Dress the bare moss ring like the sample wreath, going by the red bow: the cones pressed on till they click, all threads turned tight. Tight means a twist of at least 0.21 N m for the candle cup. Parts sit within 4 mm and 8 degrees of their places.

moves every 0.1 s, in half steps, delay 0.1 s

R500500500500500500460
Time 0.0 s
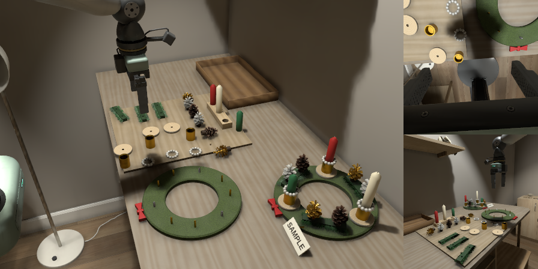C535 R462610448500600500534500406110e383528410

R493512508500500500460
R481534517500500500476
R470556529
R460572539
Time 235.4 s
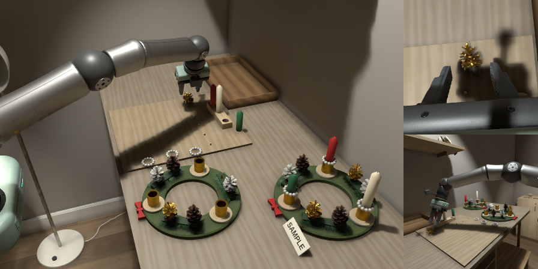C535 R487654543485588544594500533052e435591452

hold
R500502500
R498508503500498500500
R496518507500496500500
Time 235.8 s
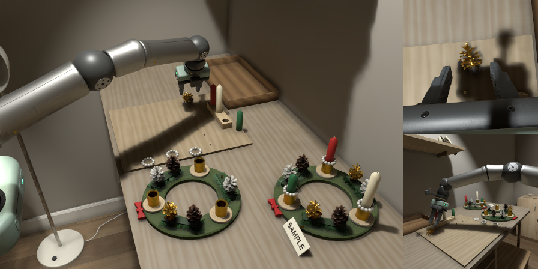C535 R488655543485588544594500533052e435591451

R494530515
R493538521
R491542520
R495536518
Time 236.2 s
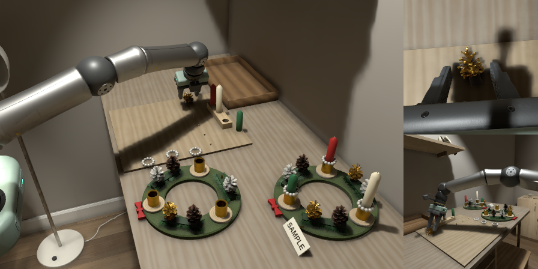C535 R486662547484588544594500535052e435596454

R497520510
hold
hold
hold
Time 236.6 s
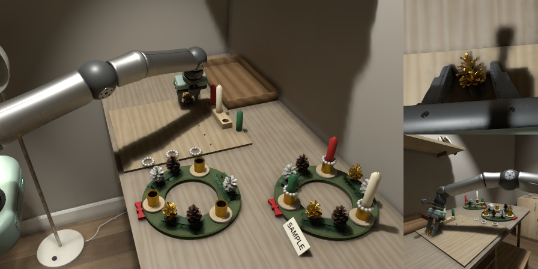C535 R485666548484588544594500535052e434600457

R500500500500500500487
R500500500
hold
hold
hold
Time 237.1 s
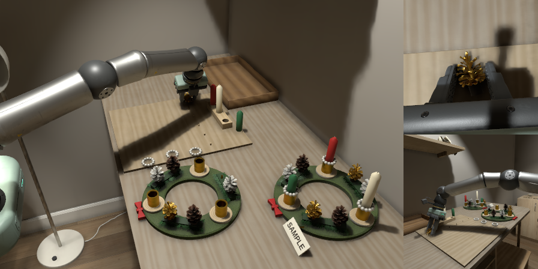C535 R485666548484588544594500535040e434600456

hold
R500500500500500500490
R500500500500500500490
R500500500500500500490
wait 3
R500492500
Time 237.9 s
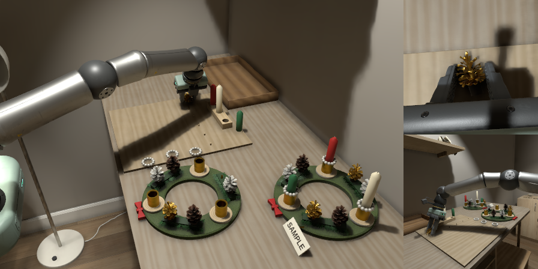C535 R485666548484588544594500535038e434600456

R498484499
R493474487499506502500
R489470471497514501500
R479472447496522500500
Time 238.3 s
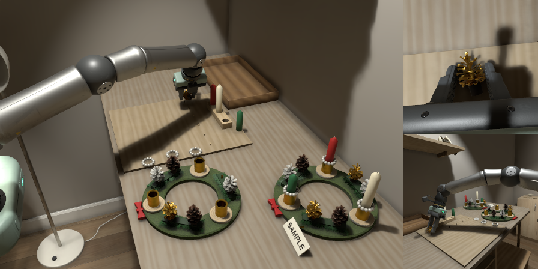C535 R485662546485588544595500531038e434596455

R470478431494528499500
R463482418494534499500
R457488408493538501500
R454492401495540502500
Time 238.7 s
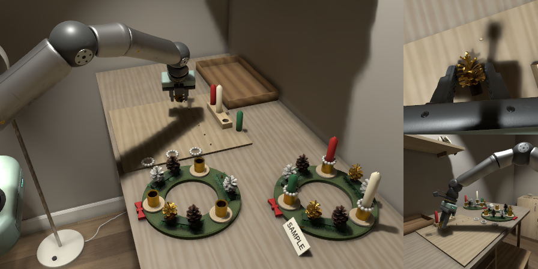C535 R478657531497590543600500508038e430570441

R454496401496540500500
R456500402498540499500
R456502402500542500500
R457506401500542500500
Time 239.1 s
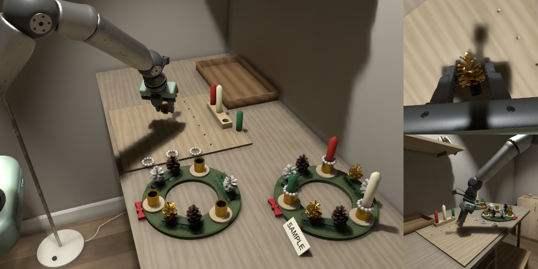C535 R468656509511591541597499476038e418550430

R456508402501540498500
R457512405503540499500
R458518406505538498500
R467526424505530498500
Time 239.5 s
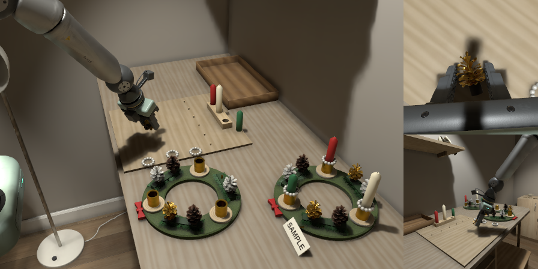C535 R458658487524589538585499447038e404538423

R478530453503520499500
R489530478500510500500
R495528493
R499518497500500500500
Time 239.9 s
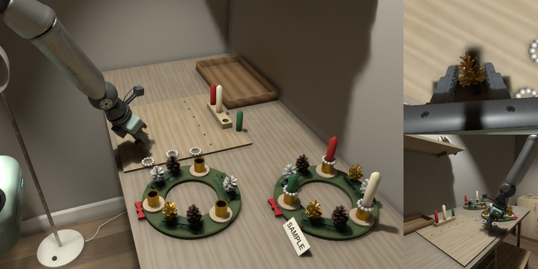C535 R454664478530588536577500436038e402536420

R500508500
hold
hold
hold
hold
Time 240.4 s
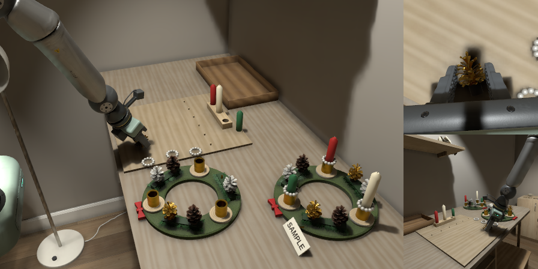C535 R454666478530588536577500436038e404537421

R501500503
hold
hold
R502502501500500500511
hold
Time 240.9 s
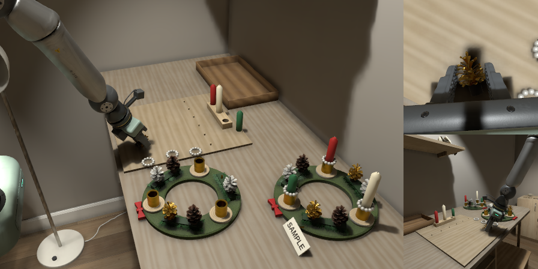C535 R454666478530588536577500436038e404537421

hold
hold
hold
hold
R497476496
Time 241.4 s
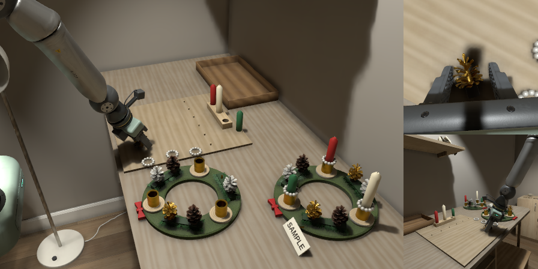C535 R454666478530588536577500436049e404538421

R494456494
R493448496494500503500
R499452502484498507500
R501468510473496515500
